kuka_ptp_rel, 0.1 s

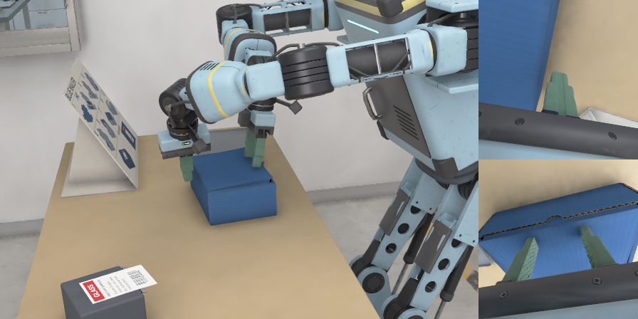R joints 109 14 -100 107 74 -82 95, 427 -1 904, 18 -1 -98, 0 100 -1, 60. L joints 110 7 -107 57 111 -65 -44, 587 0 882, -5 -26 -96, 100 1 -5, 0. Torso joints 448. Base. Camera 809 1463 1487, -22 -91 -36, -97 25 -5

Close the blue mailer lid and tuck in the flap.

R: PTP_REL {A1 -0.37, A2 -0.13, A3 -0.41, A4 -0.18, A5 -0.52, A6 0.25, A7 0.09}
R: GRIP(60.0)
L: PTP_REL {A1 1.46, A2 0.40, A3 0.10, A4 1.11, A5 0.23, A6 -0.39, A7 0.70}
L: GRIP(3.0)
